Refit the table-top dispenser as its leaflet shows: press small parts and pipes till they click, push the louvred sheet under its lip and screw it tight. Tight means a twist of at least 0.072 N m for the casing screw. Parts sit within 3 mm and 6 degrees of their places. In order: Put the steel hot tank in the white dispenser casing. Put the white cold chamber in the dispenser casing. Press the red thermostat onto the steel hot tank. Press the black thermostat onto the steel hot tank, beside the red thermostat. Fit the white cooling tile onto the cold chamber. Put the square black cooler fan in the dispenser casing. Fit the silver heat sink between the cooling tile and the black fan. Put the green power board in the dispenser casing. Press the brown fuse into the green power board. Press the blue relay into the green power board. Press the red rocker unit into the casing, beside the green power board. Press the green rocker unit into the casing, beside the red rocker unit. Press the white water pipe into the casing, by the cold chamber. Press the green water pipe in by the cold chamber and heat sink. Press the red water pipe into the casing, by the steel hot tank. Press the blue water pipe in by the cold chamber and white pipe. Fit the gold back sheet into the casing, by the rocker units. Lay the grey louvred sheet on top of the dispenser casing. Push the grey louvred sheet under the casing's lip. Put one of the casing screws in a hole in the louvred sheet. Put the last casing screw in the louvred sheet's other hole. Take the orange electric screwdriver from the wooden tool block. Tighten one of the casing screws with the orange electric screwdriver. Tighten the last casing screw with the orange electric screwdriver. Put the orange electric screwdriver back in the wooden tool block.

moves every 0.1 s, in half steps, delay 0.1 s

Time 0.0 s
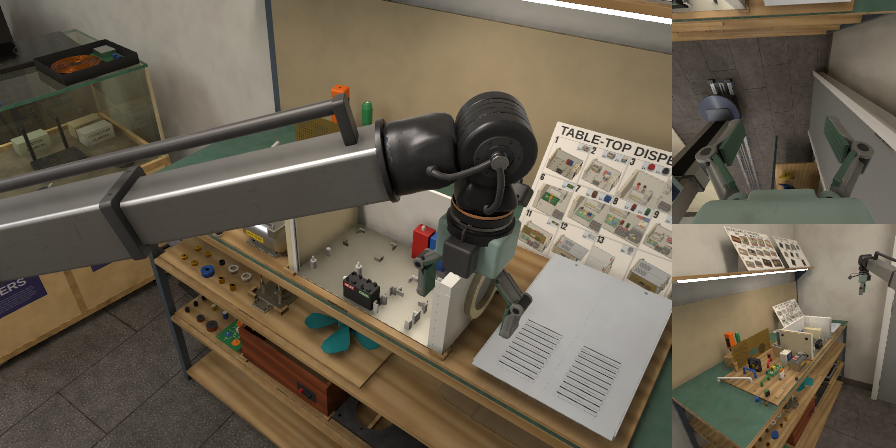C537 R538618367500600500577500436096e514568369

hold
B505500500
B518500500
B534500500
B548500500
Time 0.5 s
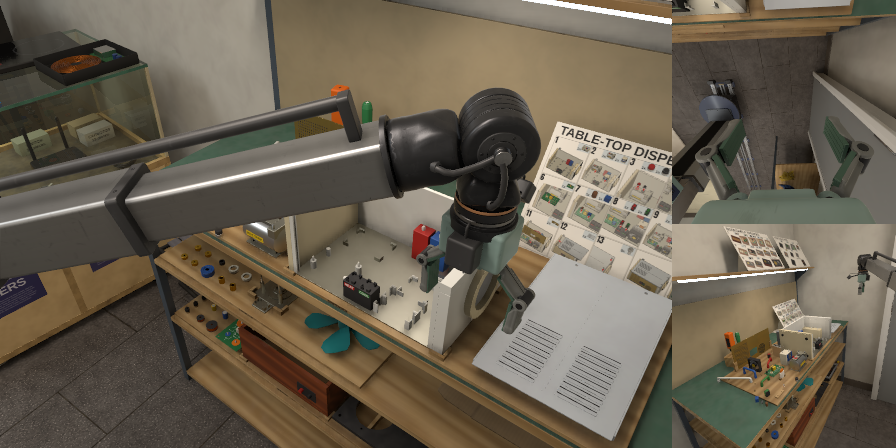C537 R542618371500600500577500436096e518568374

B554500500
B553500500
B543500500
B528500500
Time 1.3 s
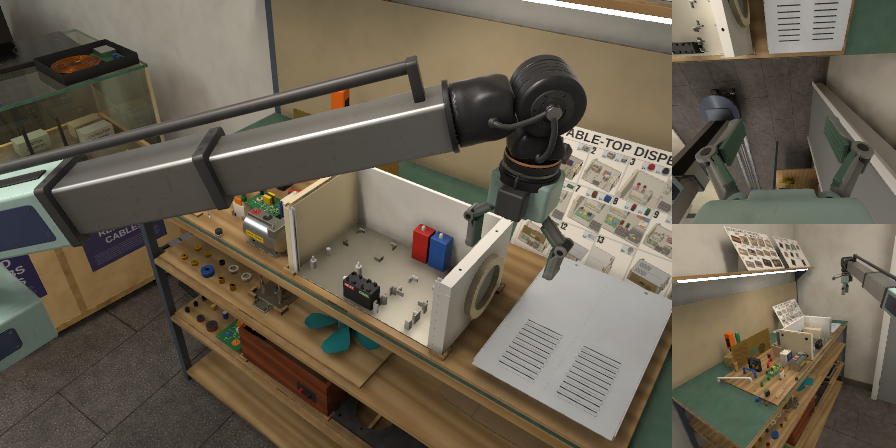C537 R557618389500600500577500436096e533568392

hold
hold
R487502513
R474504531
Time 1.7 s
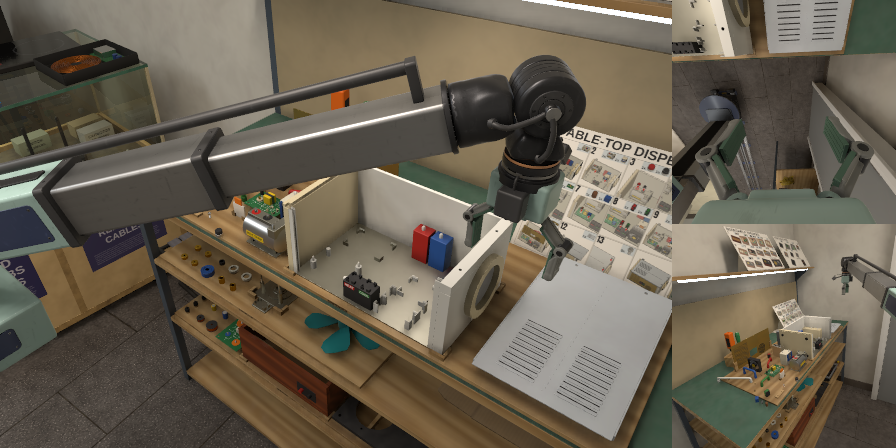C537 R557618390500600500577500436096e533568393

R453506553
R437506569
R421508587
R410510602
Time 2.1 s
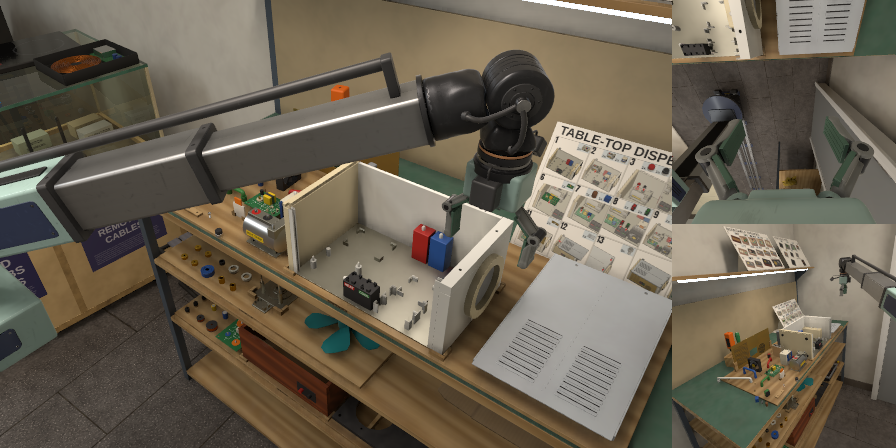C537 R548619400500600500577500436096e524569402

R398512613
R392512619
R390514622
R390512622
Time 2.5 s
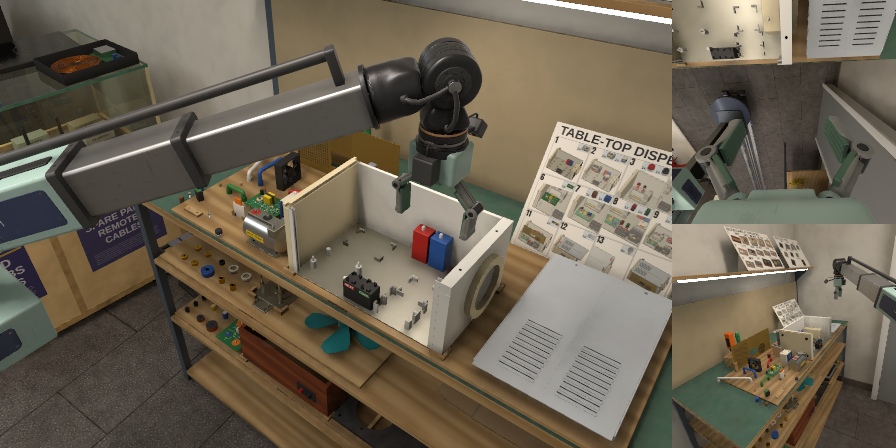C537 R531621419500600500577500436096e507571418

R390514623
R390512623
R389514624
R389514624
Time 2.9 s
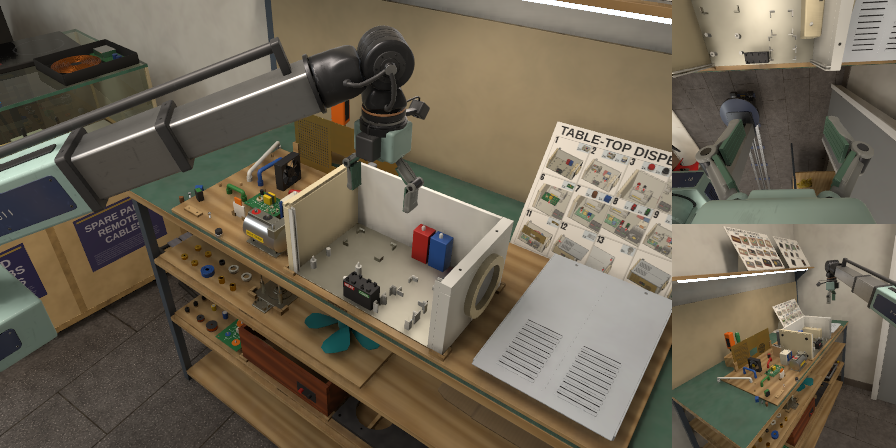C537 R516623436500600500577499436096e494573431

R389514624
R390512623
R390512623
R390512623
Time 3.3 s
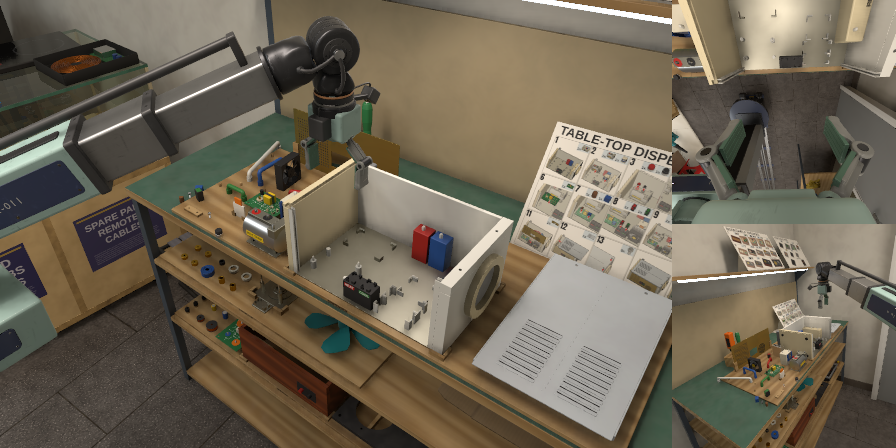C537 R495625459500600499577499436096e472576453

R387514623
R388514621
R388514621
R391512621
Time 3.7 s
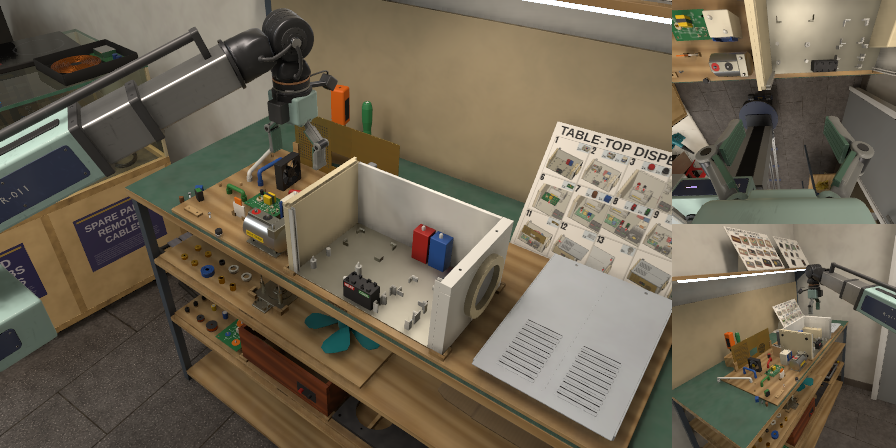C537 R477627479500600499577499436096e456579469

R397512615
R406510604
R421510587
R435508572
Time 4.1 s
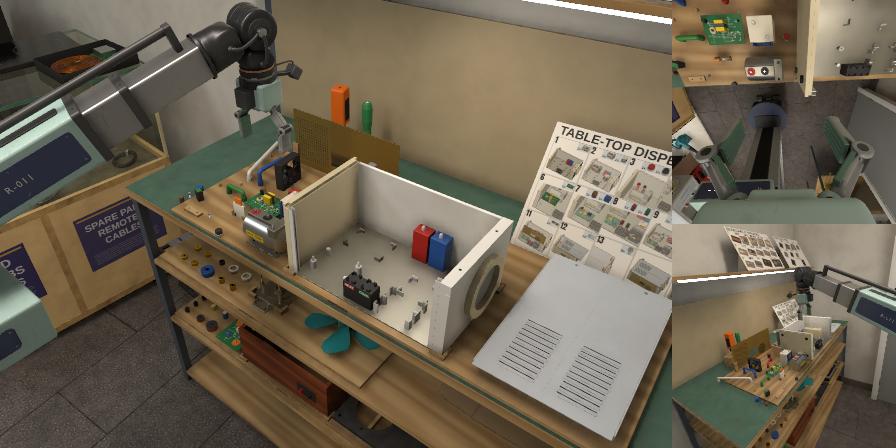C537 R461629496500600499577499436096e441580484

R453506553
R467504538
R482502522
hold
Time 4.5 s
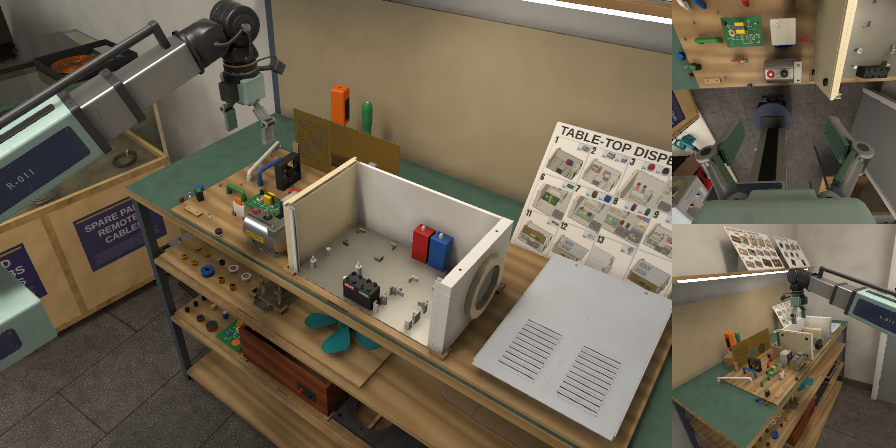C537 R455630504500600500577500436096e436581490

hold
hold
R502516501500510500500
R503536502500522500500
R505556503500542500500
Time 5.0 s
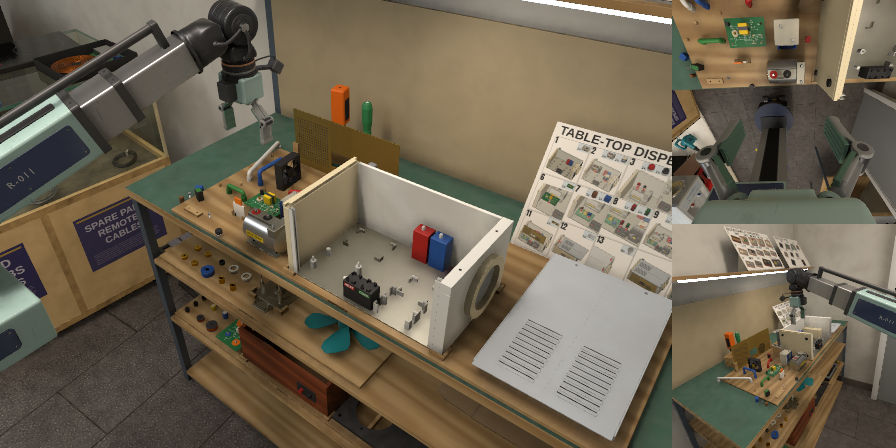C537 R455631504500600500576500435096e436583490

R506564506500558500500
R506566506500570500500
R506562506500574500460
R505560503500576500460
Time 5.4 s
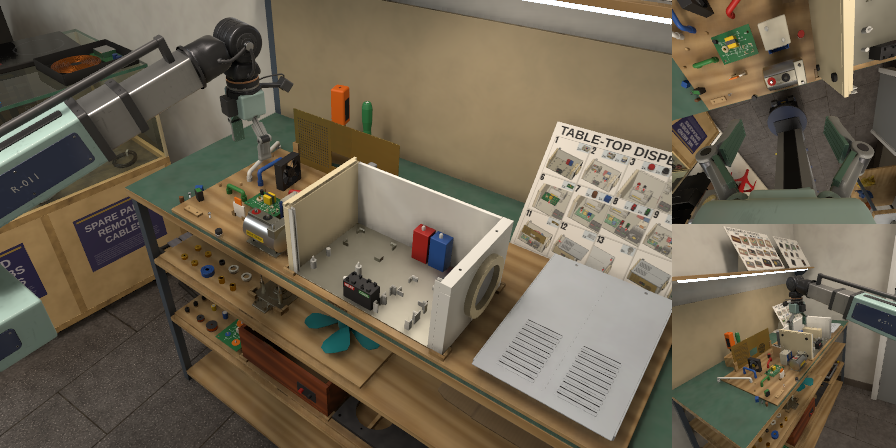C537 R455640505500600500556500417096e436590490

R505556503500576500460
R505554503500576500460
R505554503501576498476
R505554503501576498500
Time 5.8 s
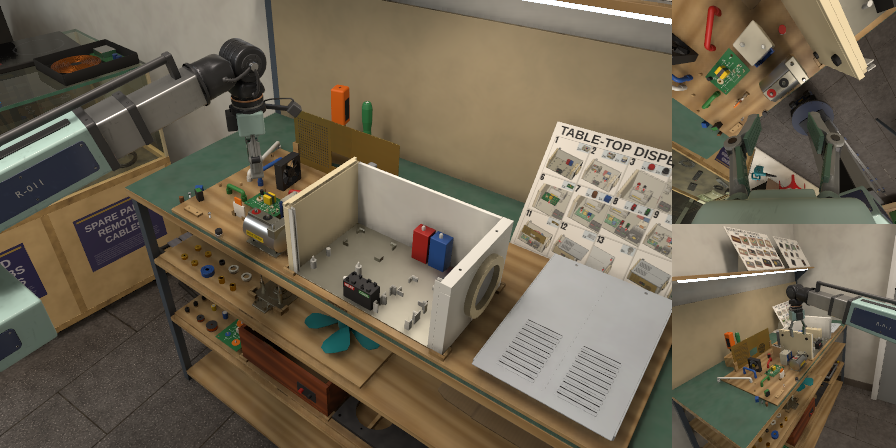C537 R456651506500600500511500401052e437599491

R505556503500576500500
R504558505500576500500
R506562506500574500500
R504564505500570500500
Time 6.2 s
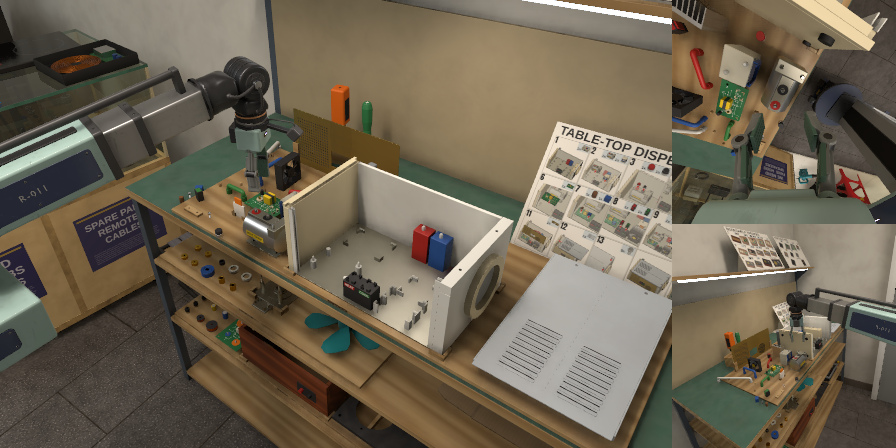C537 R457660506500600500469500405052e438607492

R505564503500562500500
R503556502500546500500
R502542501501528498500
R500526500501514498500
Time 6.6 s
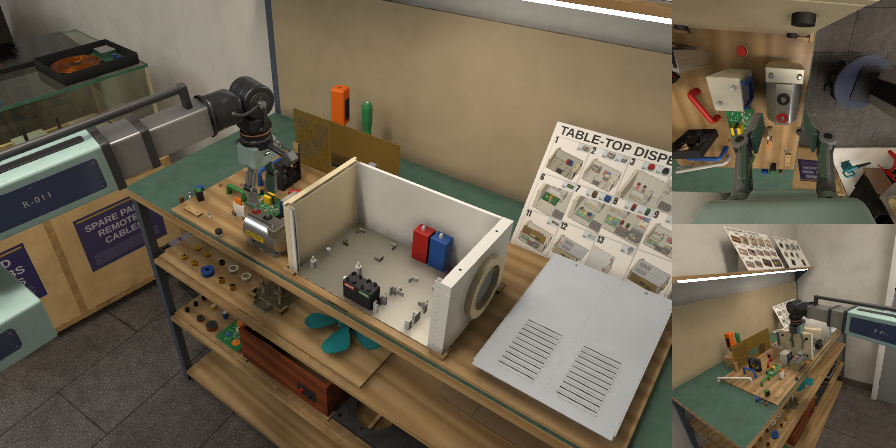C537 R458670507500600500440500420052e438615492

R500512500
hold
hold
hold
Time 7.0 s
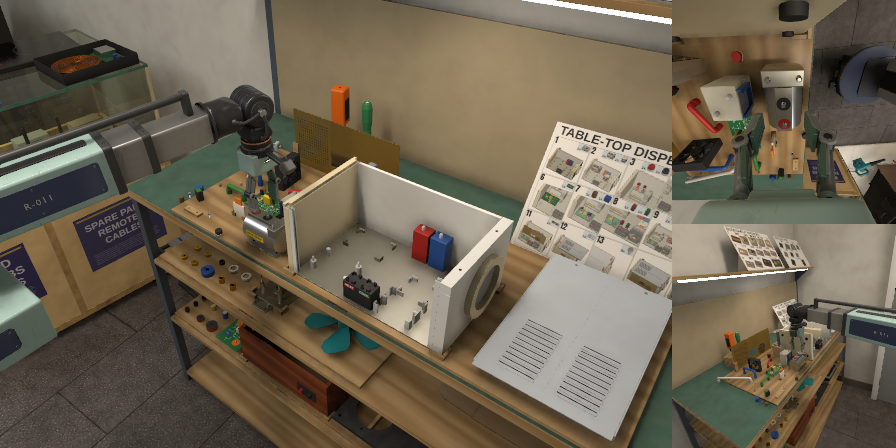C537 R458672507500600500437500423052e438617492

R501522498
R504542498
R504556498499502502500
R503550499
R500534500
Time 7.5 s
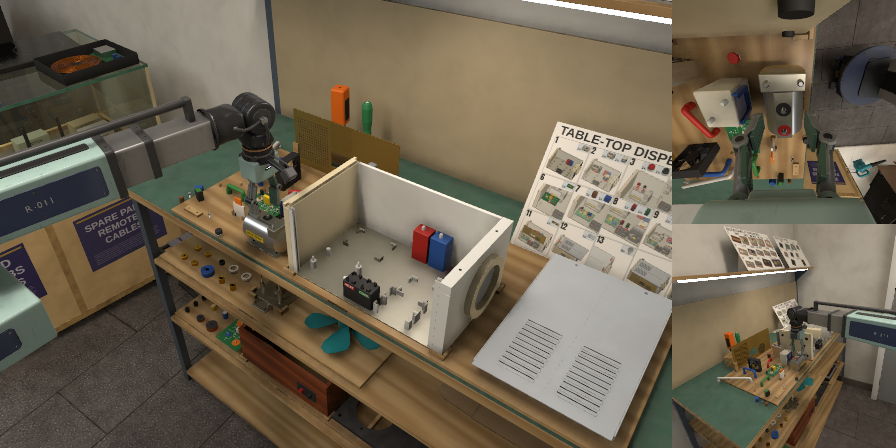C537 R458677507500600500437500423052e438621492

hold
hold
hold
hold
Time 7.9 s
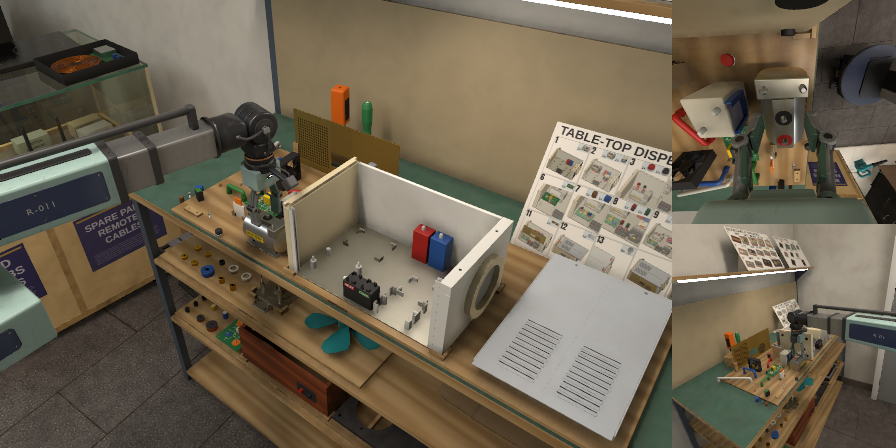C537 R458681507500600500436500423052e439624492

R500500500500500500462
hold
hold
hold
hold
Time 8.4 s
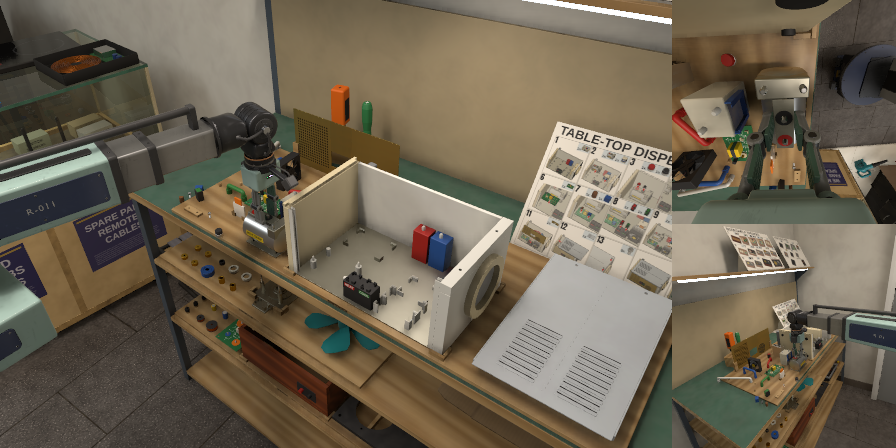C537 R458681507500600500436500423025e439624492

hold
R500490500
R500472500
R500444500
R500416500
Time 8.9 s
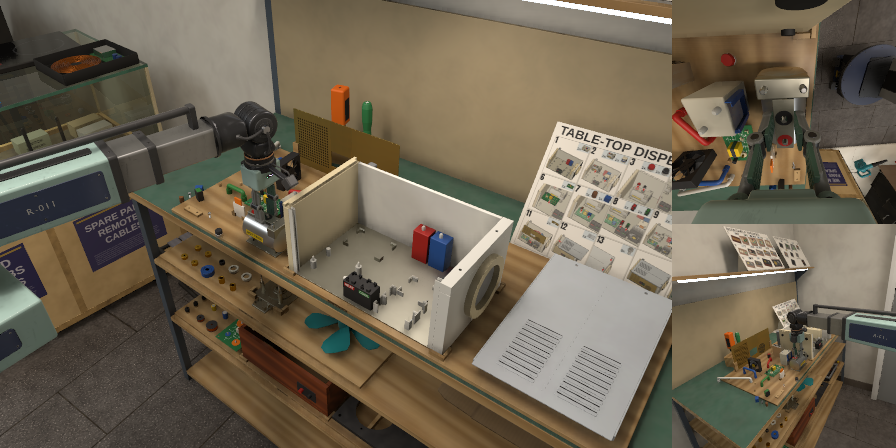C537 R458679507500600500436500423025e439622492

R500386500
R500364500
R504348500
R510338499
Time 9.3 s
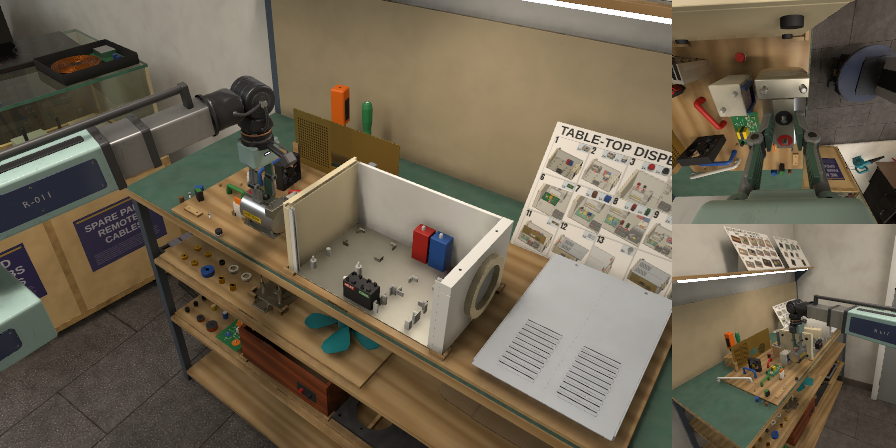C537 R459661507500600500436500423025e439605492

R523336497
R540338496
R564350495
R591366493
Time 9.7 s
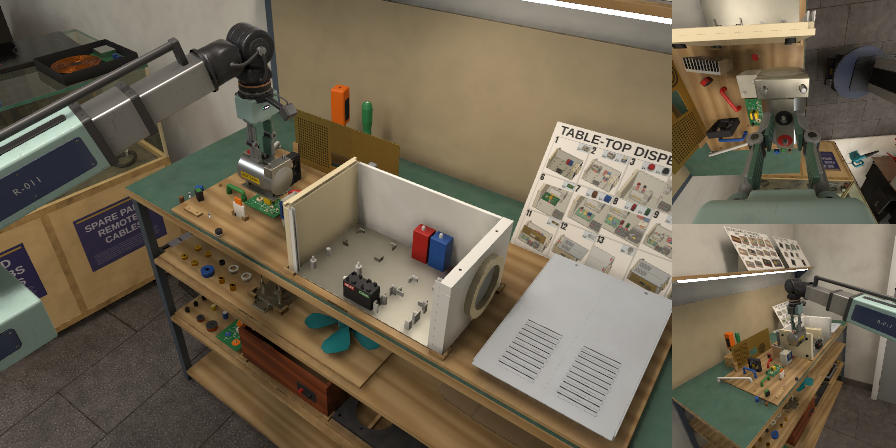C537 R463635506500600500436500423025e445583492

R620392491
R643424489
R656458490
R662492489
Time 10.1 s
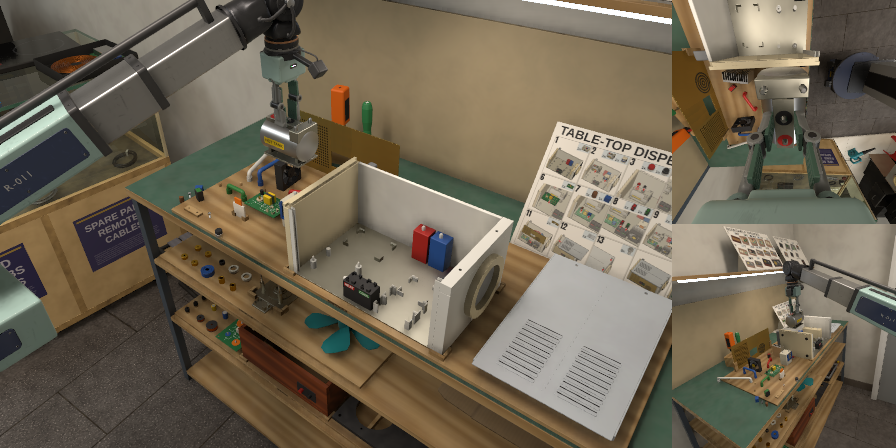C537 R482618505499600500436499423025e465569493

R657528488
R644566490
R618600490
R590630492501500498500
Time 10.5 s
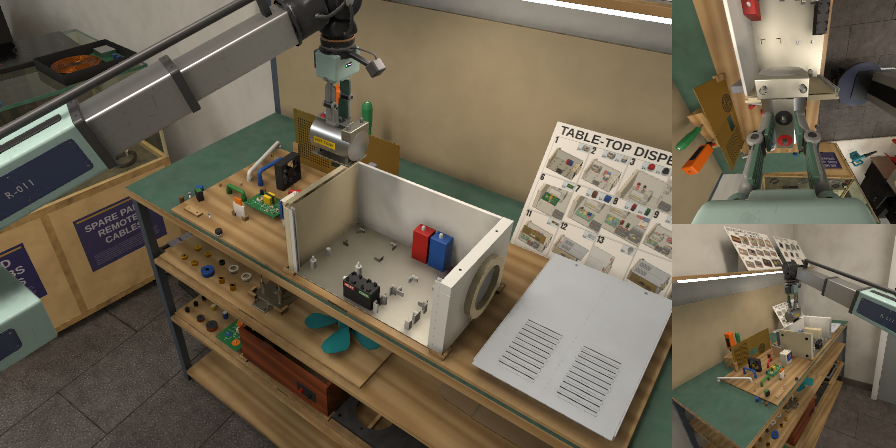C537 R507623503499600500436499423025e488575492

R560650494
R534662498
R517660499
R504650500
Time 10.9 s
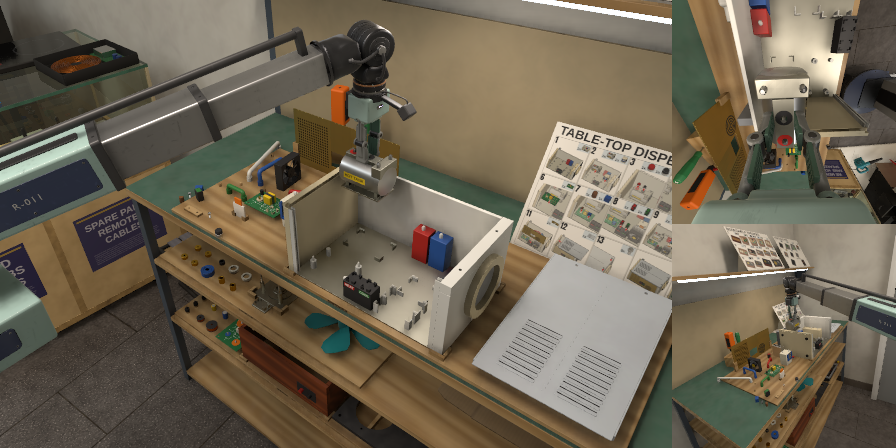C537 R517647502500600500436500423025e495597492

R500632500
R498610499
R498586499
R498562499
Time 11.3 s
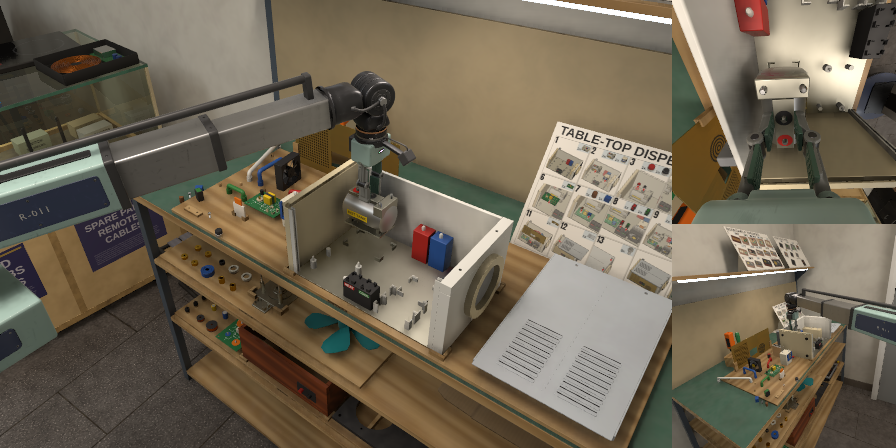C537 R517667502500600500436500423025e495612491

R498538499
R500518500
hold
hold
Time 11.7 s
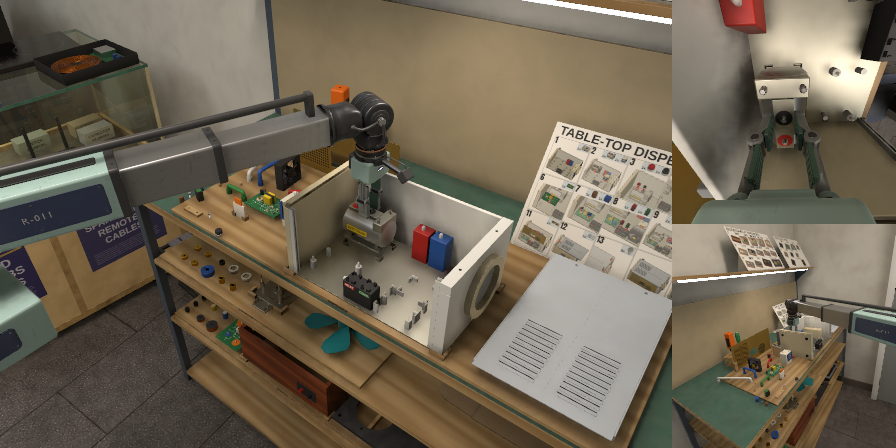C537 R517676502500600500436500423025e495620491

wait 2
R500500500
R501504498
R501508498
R501510498
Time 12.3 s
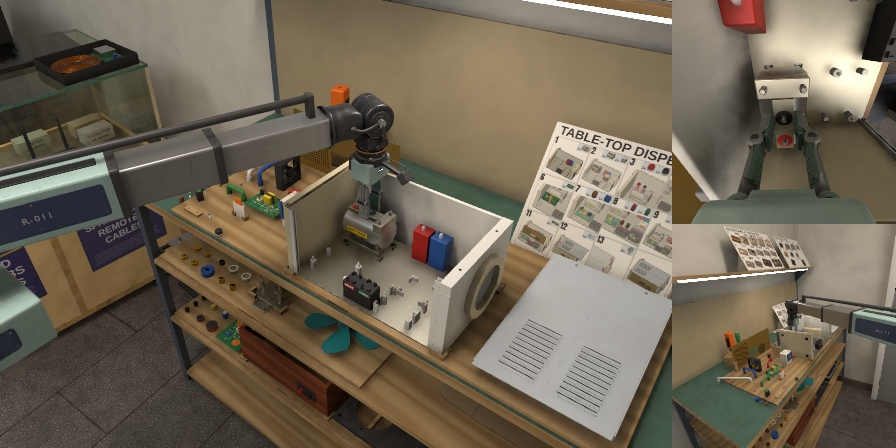C537 R518676502500600500436500423025e495620491

R500510500
R500512500
R498512499
R498512499
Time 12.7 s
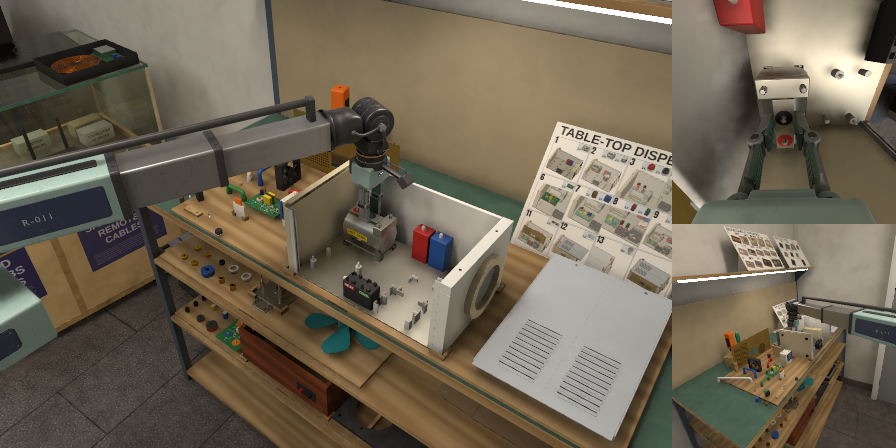C537 R518679502500600500436500423025e495622491

R499510502
R499508502
R499506502
R499506502
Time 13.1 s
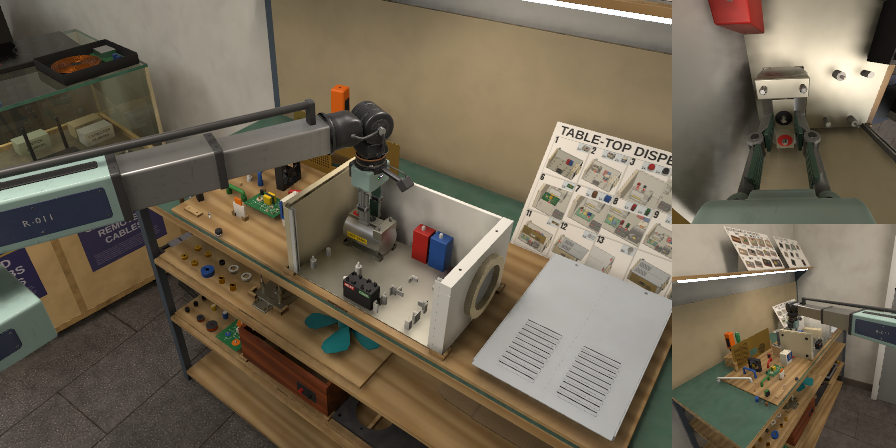C537 R518680502500600500436500423025e495623491

R500508500
R500498500
hold
hold
hold
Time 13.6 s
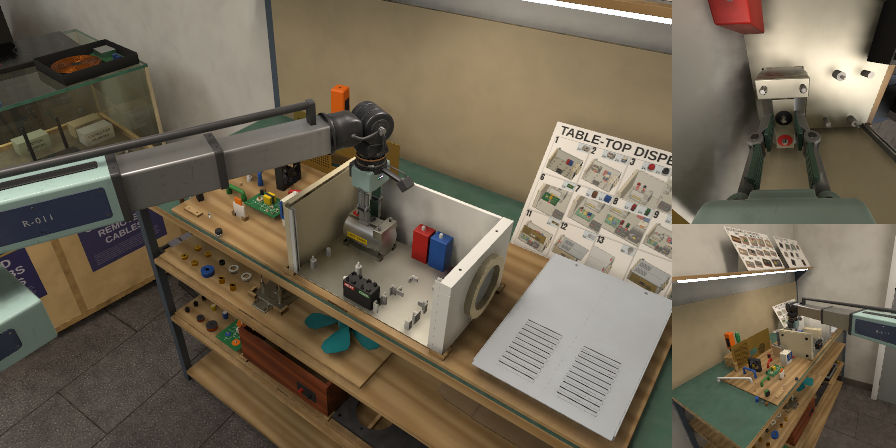C537 R518680502500600500436500423025e495623491

hold
hold
R497500501500500500510
R497500501500500500506
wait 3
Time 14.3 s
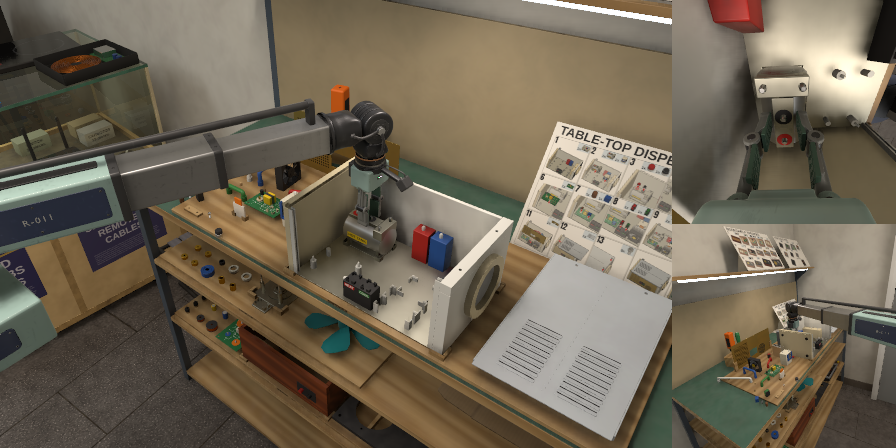C537 R517680502500600500436500423032e495623491

hold
R500482500
R500460500500498500500
R500432500500492500500
R496410502500482500500
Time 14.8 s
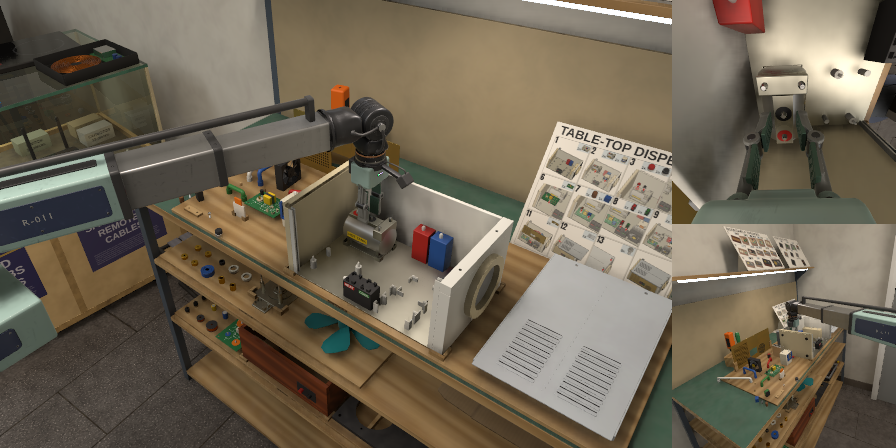C537 R517675502500600500437500422032e495619491

R490388505500466500500
R479370511500452500500
R462364519500438500500
R446368528500428500540
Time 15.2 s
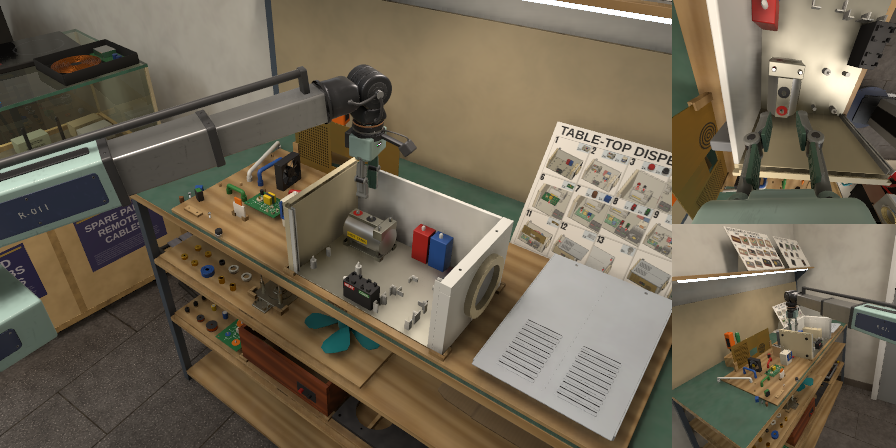C537 R515656504500600500456500410031e492602493

R425390538500424500540
R407416549500422500540
R394448555500420500540
R387476558499420502535
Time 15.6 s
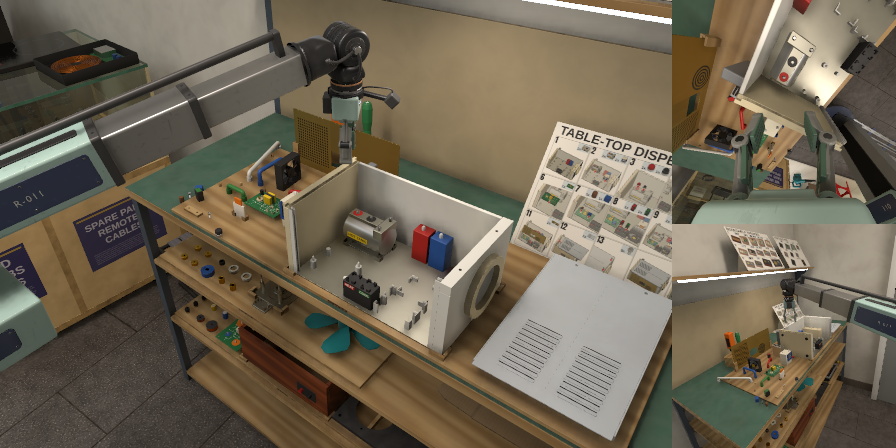C537 R501640510501600500498500400072e480589498

R386506557499420502500
R390536557499422502500
R401572550500422500500
R417600543500424500500
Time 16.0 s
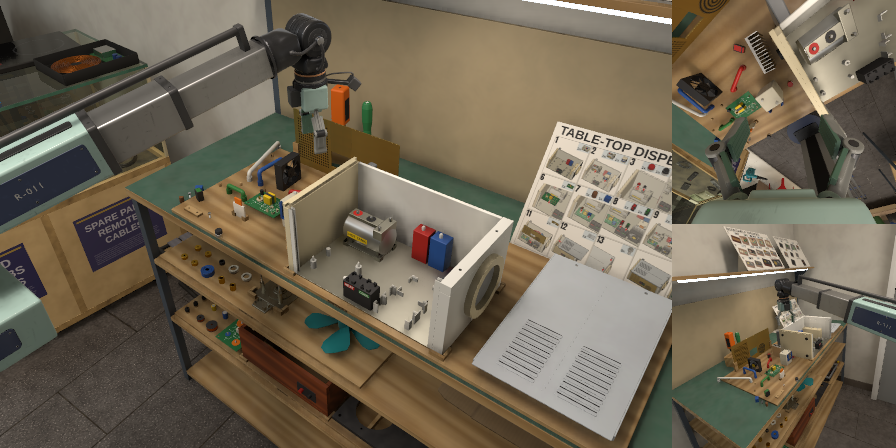C537 R483644520500600500542499409086e463592506

R440616529502430501500
R460620520502440501500
R478608512502454501500
R489592507500466500500
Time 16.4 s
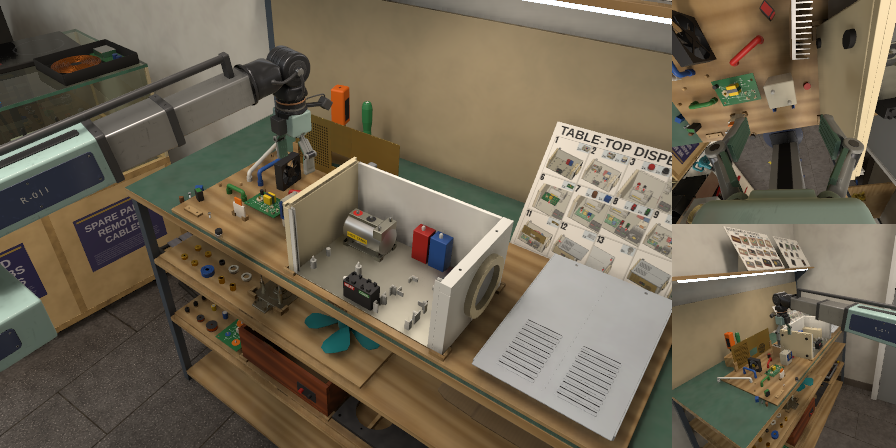C537 R475663524500600500571500430086e455608508

R495568504500478500500
R497550501500488500500
hold
R498514499
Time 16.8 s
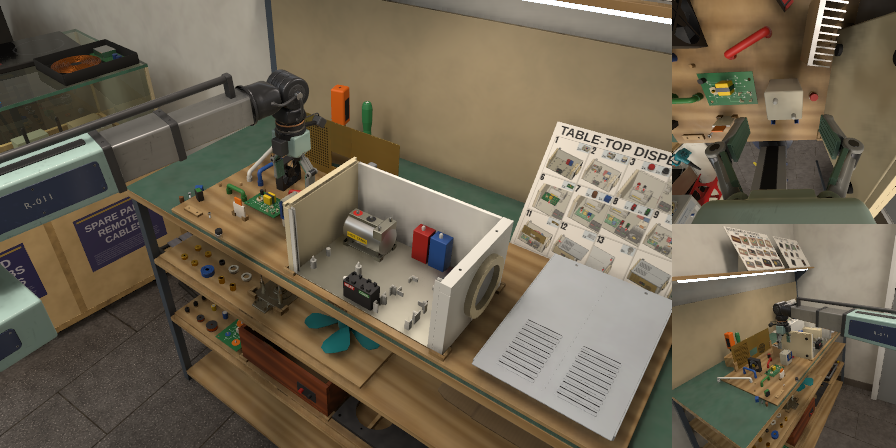C537 R474673524500600500578500437086e455617509

hold
hold
hold
R502518501
R502538501
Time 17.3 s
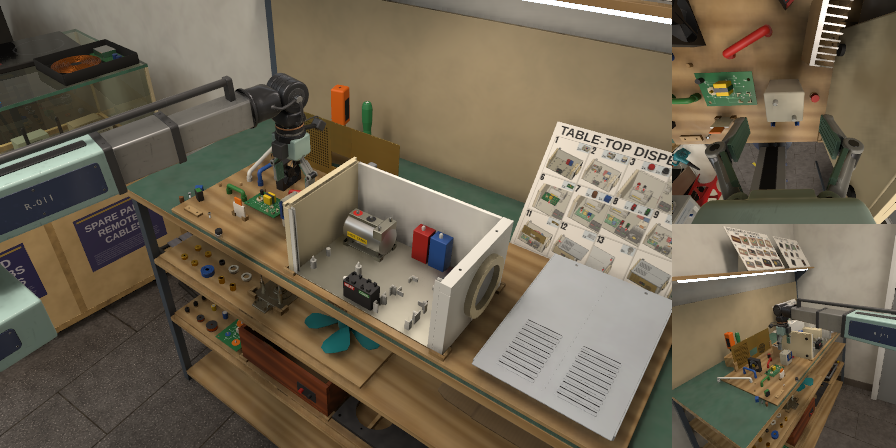C537 R474673524500600500578500437086e455618509

R502558501500502500500
R502564501
R500558500
R500546500
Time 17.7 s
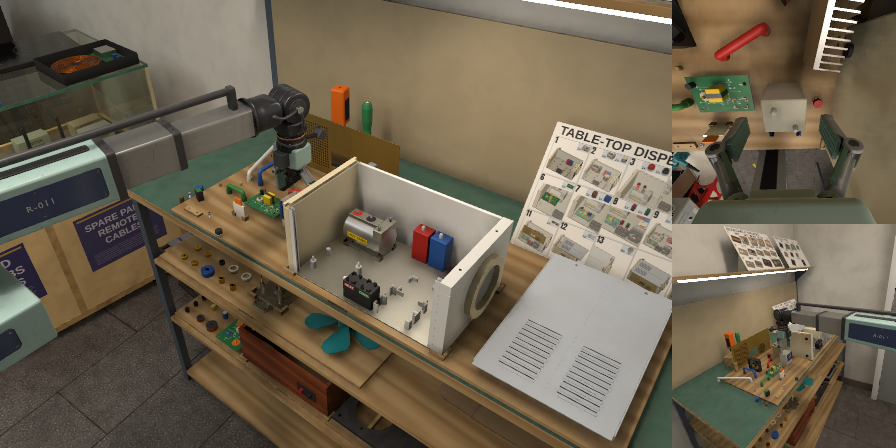C537 R475682524500600500577500436086e455626509

R500528500
hold
R500504500
hold
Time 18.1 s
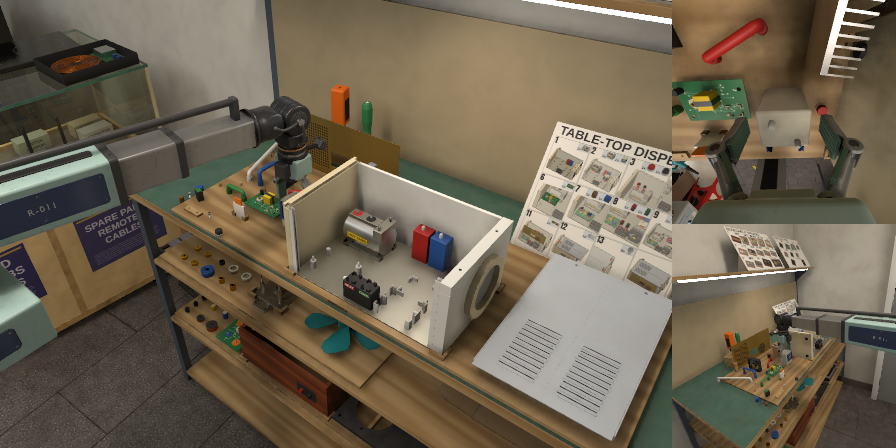C537 R475686524500600500577500436086e455629509

hold
R500500500500500500462
hold
hold
hold
